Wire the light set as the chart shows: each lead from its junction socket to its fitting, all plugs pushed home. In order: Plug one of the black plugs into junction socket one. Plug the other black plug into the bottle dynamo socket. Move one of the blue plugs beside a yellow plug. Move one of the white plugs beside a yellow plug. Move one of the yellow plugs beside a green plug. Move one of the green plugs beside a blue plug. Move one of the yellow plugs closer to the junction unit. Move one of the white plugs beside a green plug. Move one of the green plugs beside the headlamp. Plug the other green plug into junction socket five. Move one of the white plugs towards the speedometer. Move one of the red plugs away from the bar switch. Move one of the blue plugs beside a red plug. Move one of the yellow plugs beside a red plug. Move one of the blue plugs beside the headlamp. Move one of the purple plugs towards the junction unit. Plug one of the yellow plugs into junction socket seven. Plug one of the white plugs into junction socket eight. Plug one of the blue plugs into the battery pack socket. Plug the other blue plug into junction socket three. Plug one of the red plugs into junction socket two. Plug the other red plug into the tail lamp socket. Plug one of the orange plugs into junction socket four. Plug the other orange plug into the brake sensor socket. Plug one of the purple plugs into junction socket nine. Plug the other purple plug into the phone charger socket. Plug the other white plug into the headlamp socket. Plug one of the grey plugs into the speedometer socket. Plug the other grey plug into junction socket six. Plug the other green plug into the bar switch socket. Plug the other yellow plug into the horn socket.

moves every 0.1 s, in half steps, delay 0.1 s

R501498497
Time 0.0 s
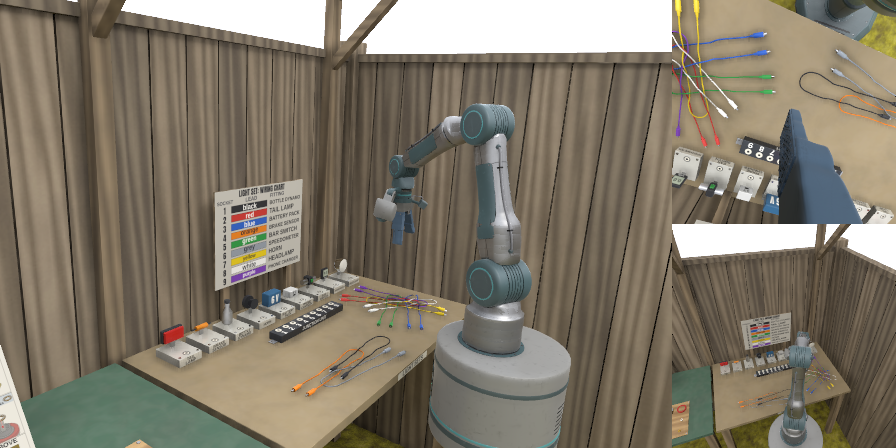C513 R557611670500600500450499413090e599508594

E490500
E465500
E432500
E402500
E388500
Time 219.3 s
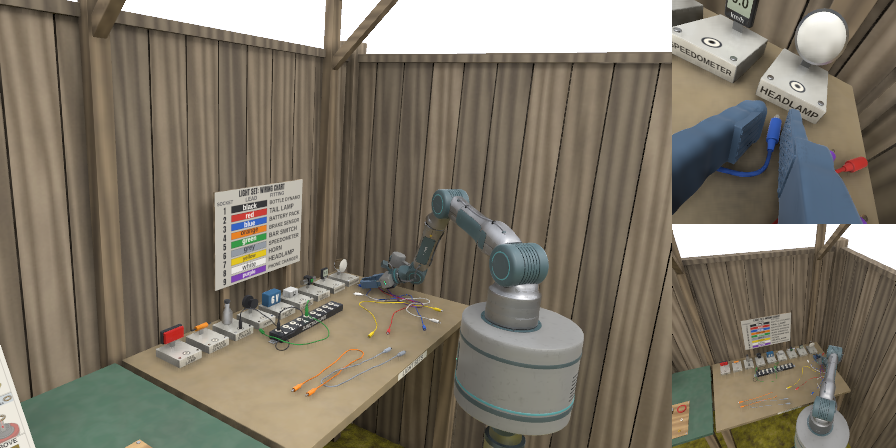C513 R537684780419536546544487589022e606581703

R512466495
hold
hold
hold
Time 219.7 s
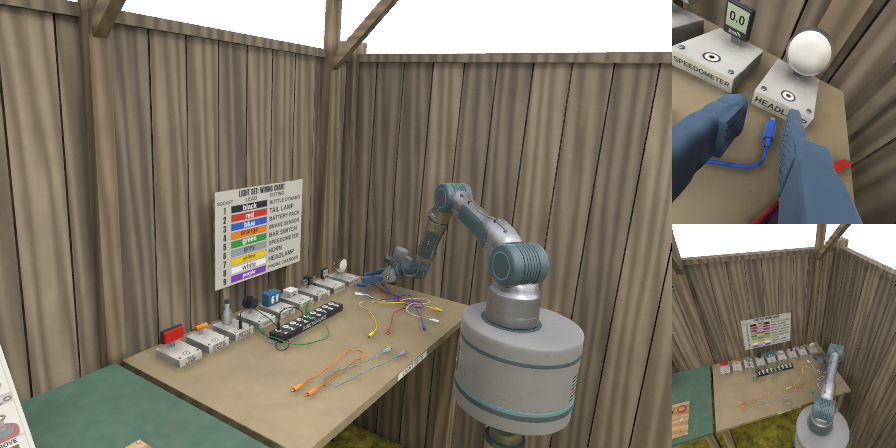C513 R539679780419536546544487589034e607576701

R501496498
hold
hold
hold
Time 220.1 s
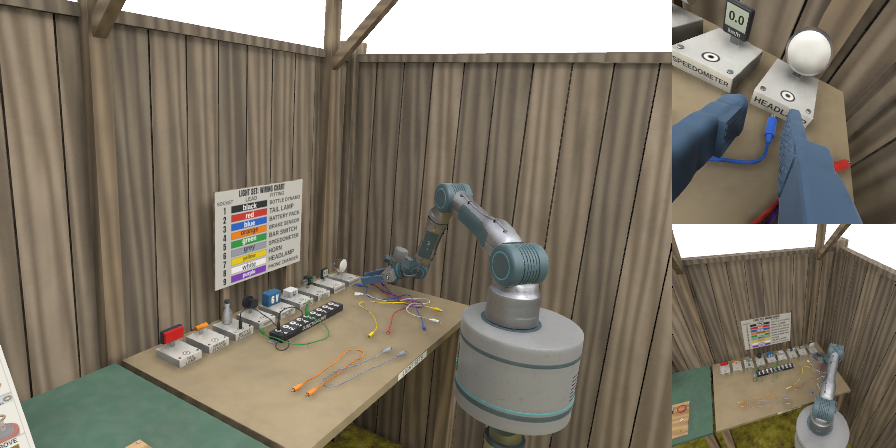C513 R539679780419536546544487589034e607576702

hold
hold
hold
R501492496505494497500
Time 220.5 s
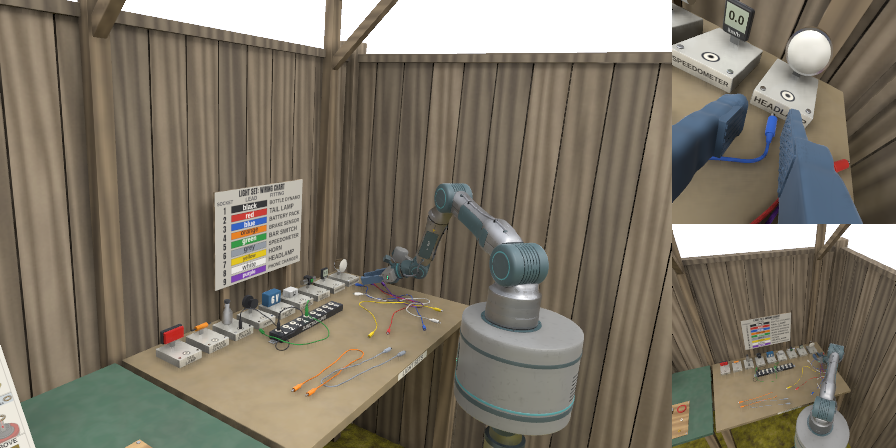C513 R539679780419536546544487589034e607576702

R501488496509486492500
R504484495513476490500
R503482495515470489500
R503480495517468487500
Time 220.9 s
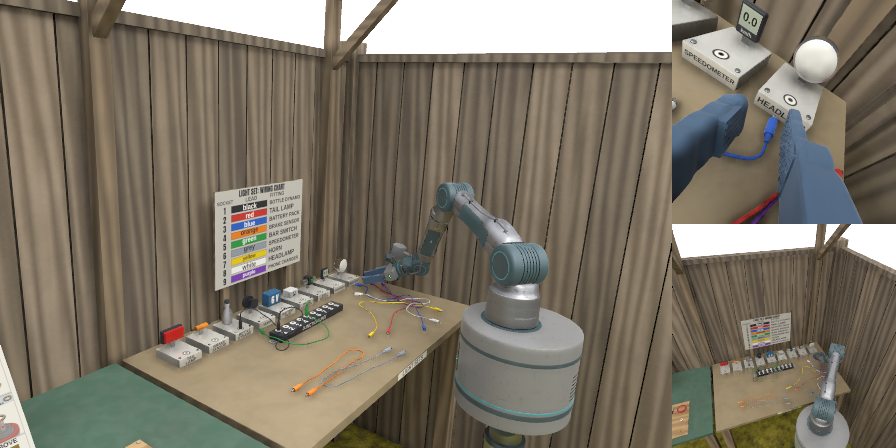C513 R539677779416538538532478592034e609575702

R503480495518468487500
R504480493520466487500
R505480494518466488500
R504480495518468488500
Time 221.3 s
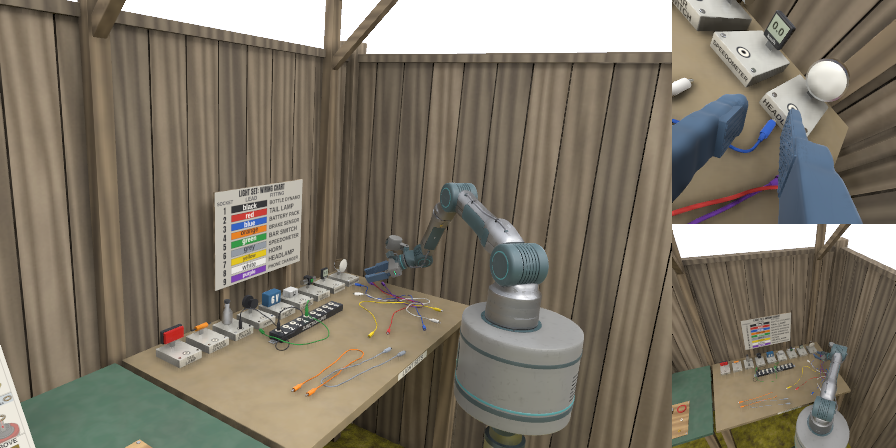C513 R540674779412542523507464593034e612575703

R504482495519468486500
R505480493518468485500
R506480494520470486500
R506480496520470486500
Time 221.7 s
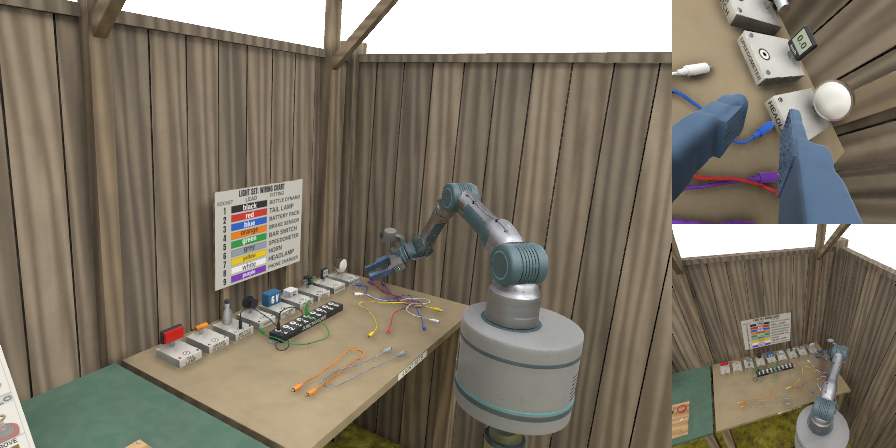C513 R540671778413549508481452586034e614575703

R504482495519470485500
R504482495519470485500
R506482495519470485500
R507480496519470485500
